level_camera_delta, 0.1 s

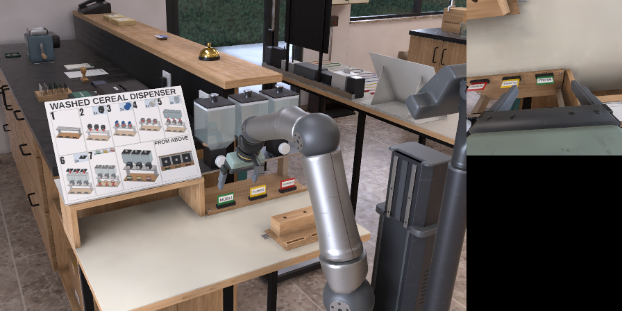R 16 672 1433, -21 91 37, -88 -1 -47, 110. Base. Camera 809, 0 38 93, 100 0 0

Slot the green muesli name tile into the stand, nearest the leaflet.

done
